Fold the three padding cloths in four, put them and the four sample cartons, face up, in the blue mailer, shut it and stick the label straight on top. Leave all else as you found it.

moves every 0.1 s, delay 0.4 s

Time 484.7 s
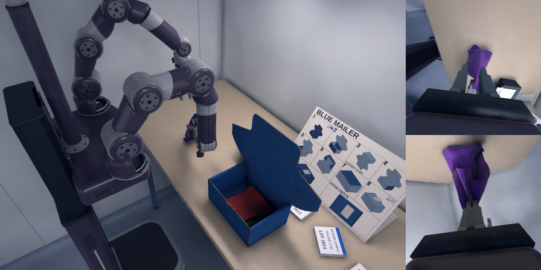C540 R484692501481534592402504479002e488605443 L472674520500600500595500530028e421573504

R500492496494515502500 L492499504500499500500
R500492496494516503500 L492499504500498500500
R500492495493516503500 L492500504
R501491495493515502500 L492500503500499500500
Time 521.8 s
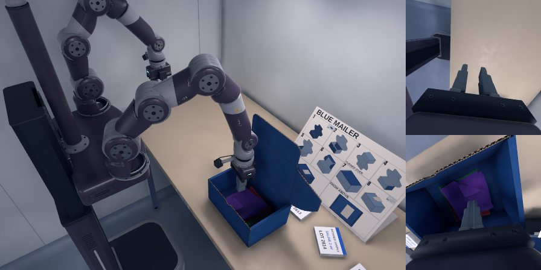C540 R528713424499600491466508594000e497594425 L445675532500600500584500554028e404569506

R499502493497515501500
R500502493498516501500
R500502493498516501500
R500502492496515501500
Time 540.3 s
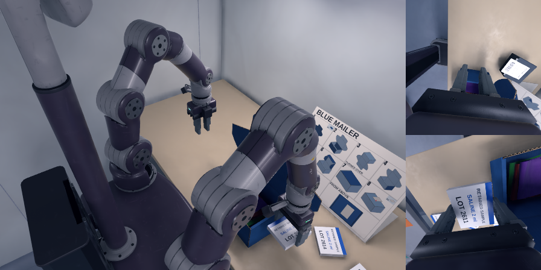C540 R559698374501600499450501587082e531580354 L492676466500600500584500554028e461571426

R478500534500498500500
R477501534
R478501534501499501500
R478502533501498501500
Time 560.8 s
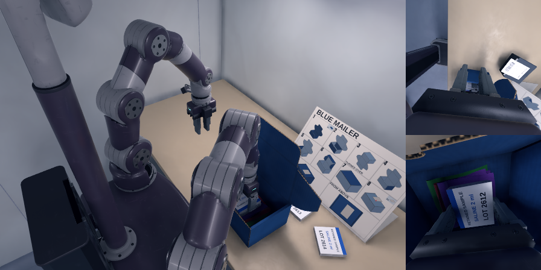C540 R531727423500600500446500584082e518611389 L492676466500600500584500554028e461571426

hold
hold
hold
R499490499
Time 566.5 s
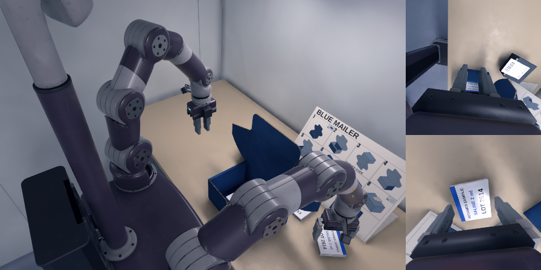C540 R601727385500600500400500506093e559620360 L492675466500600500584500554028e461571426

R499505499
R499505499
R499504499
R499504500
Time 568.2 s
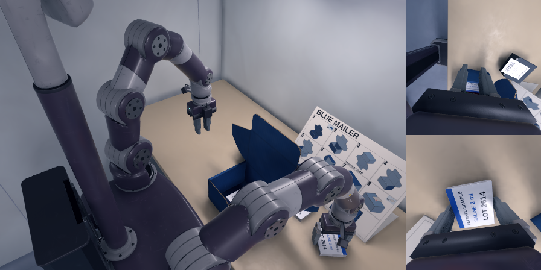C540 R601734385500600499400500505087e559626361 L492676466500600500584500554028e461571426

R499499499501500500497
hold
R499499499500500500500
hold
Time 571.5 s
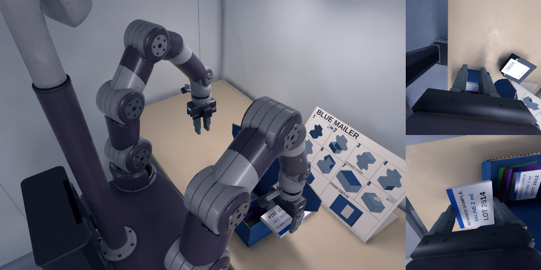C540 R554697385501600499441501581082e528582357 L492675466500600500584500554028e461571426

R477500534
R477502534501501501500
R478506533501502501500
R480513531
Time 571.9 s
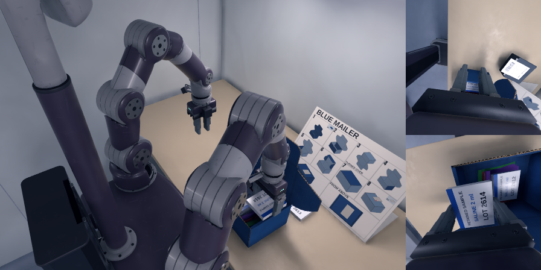C540 R544698400501600499444501583082e522584365 L492676466500600500584500554028e461571426

R483521528
R488530518
R493536509
R497531503
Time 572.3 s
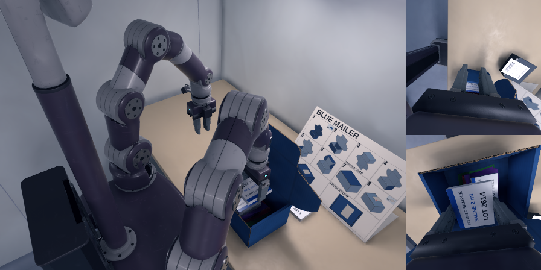C540 R535700416500600500446500584082e517589374 L492676466500600500584500554028e461571426

R498522501
R499511499
R499503499
hold
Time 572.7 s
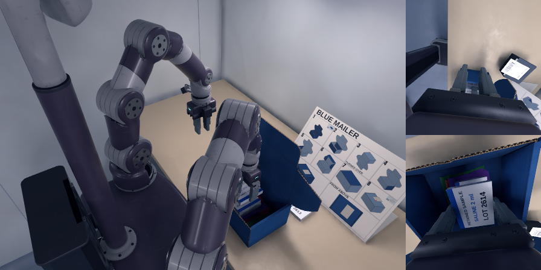C540 R531713423500600499446500584082e516600383 L492676466500600500584500554028e461571426

hold
hold
R500501499
R500503499
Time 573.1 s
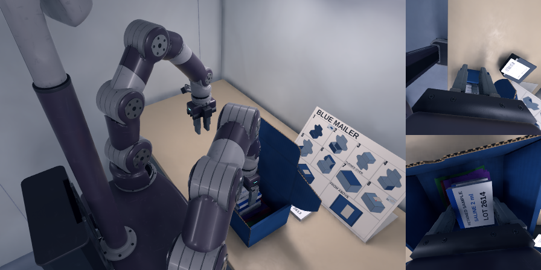C540 R530718423500600500446500584082e516604385 L492676466500600500584500554028e461571426

R500503498
R500503498
R500503498
R500503499500499499500
R500503499
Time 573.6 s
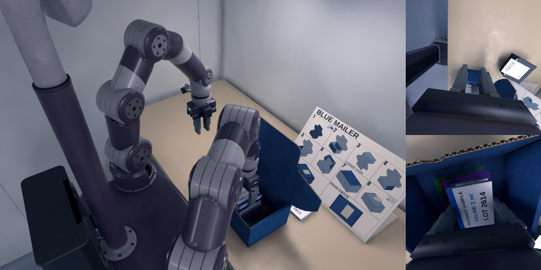C540 R530719423500600500446500584082e517605386 L492676466500600500584500554028e461571426

R500503499
R500504498
R500504498
R500503498
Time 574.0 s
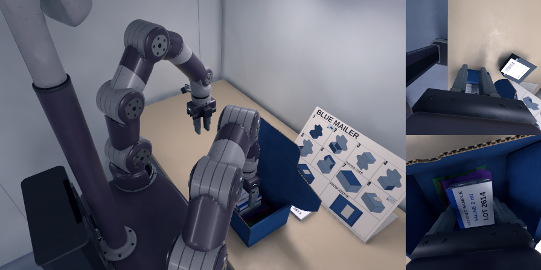C540 R531721423500600500446500584082e517606386 L492676466500600500584500554028e461571426

R500502499
R500502499
R500499499
R499498498
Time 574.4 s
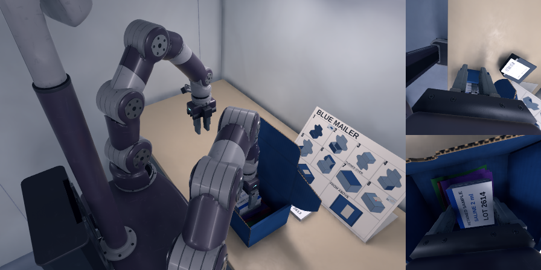C540 R531723423500600500446500584082e517608387 L492676466500600500584500554028e461571426

hold
hold
hold
hold
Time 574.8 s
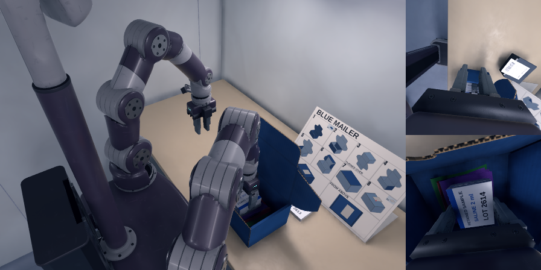C540 R531723423500600500446500584082e517608387 L492676466500600500584500554028e461571426

hold
hold
hold
hold
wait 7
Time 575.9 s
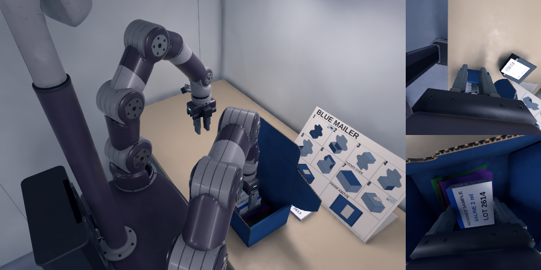C540 R531723423500600500446500584082e517608387 L492676466500600500584500554028e461571426

hold
R500500499500500500511
hold
hold
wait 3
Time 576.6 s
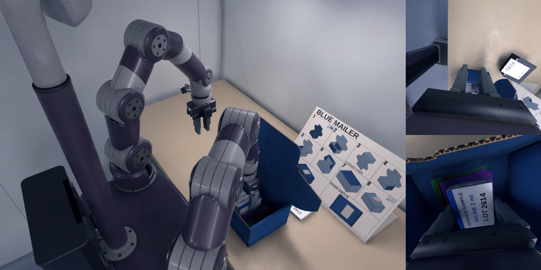C540 R531723423500600500446500584088e517608387 L492676466500600500584500554028e461571426

hold
hold
R500499498
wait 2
R500499499
hold
R500498499
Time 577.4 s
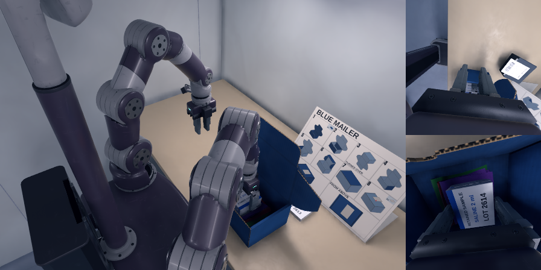C540 R531723423500600500446500584093e517608387 L492676466500600500584500554028e461571426

R500491499
R499482499
R499472497
R501465495500501501500
R505464490
R509467484
R514476477500498500500
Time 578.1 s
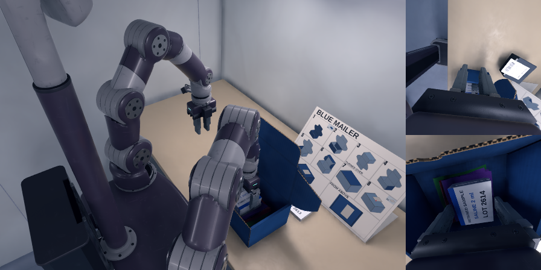C540 R531719423500600500446500584093e517605386 L492676466500600500584500554028e461571426

R518485470500497500500
R520492467499497500500
R521495467499497500500
R521496467499497500500
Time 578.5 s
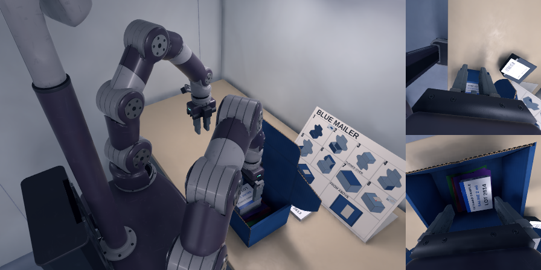C540 R533704419500600501446499584093e516593378 L492676466500600500584500554028e461571426

R521497466499497500500
R521499465500496499500
R522500466500495499500
R523500467500494499500
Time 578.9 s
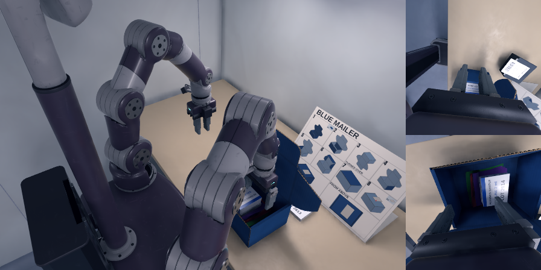C540 R540700408500600501443499582093e520587369 L492676466500600500584500554028e461571426

R524501469501492498500
R525502470502491497500
R525504470502491497500
R526505471502490498500
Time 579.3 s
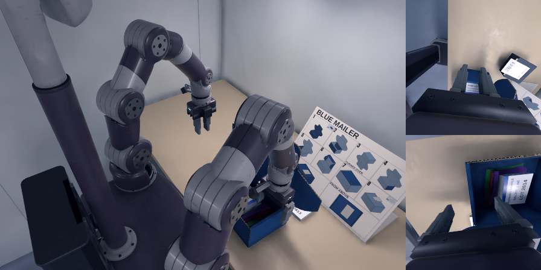C540 R550699391500600501438499578093e526584361 L492676466500600500584500554028e461571426

R527505472502490498500
R528506476502489497500
R527508480502487496500
R521509488503485497500
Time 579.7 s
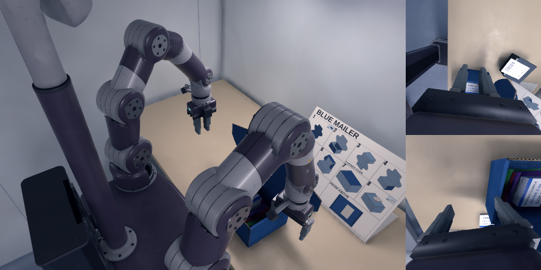C540 R559700380502600504429499571093e532584353 L492676466500600500584500554028e461571426

R517508496504484498500
R516508501505485498500
R517509503505485498500
R518510505505485499500
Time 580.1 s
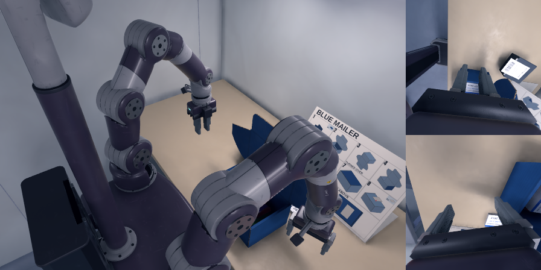C540 R573703368504600509417499555093e539586346 L492675466500600500584500554028e461571426

R518510506505485499500
R518510507505485498500
R518510508505485498500
R517510509505485499500
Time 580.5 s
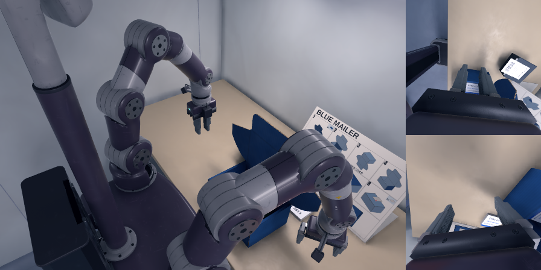C540 R580707367504599517406498534093e545592344 L492675466500600500584500554028e461571426

R517510510505485499500
R516509510505486498500
R514508511505486499500
R510508515505485500500
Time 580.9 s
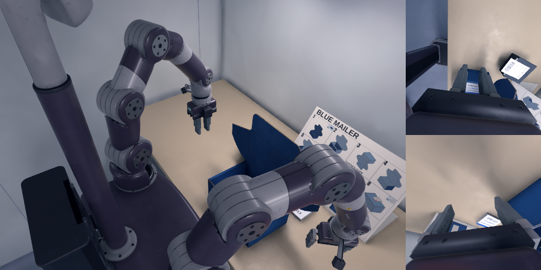C540 R588712370501597523401498513093e551600343 L492675466500600500584500554028e461571426

R507508521506485501500
R504507527506486502500
R501506531506486502500
R496506533506486501500
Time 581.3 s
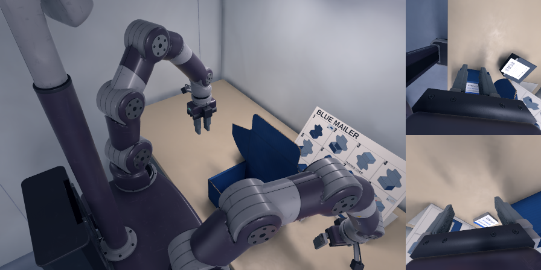C540 R596717375495595530401499487093e557609343 L492675466500600500584500554028e461571426

R492506533506486501500
R488506533505488502500
R485506533504491501500
R482505533503494501500
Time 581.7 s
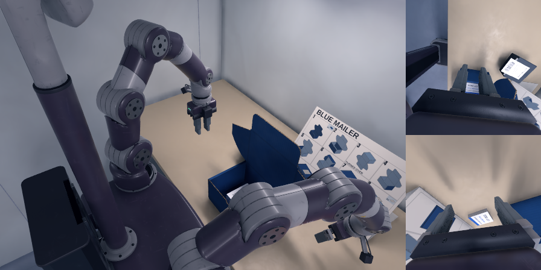C540 R599720386485592536407498464093e561620348 L492675466500600500584500554028e461571426

R480504531502496501500
R483503526501497500500
R487502518501498500500
R493500509501499500500
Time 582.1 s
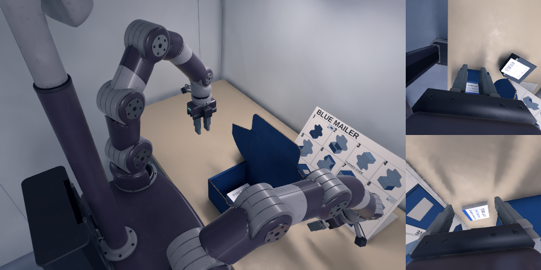C540 R595723401476589538415500447093e561629355 L492675466500600500584500554028e461571426

hold
hold
hold
hold
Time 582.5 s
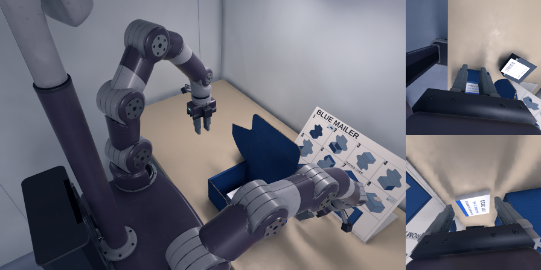C540 R588725413473588538418500443093e558632362 L492676466500600500584500554028e461571426

R498500500
R497502501
R497503502
R497503502500499500500
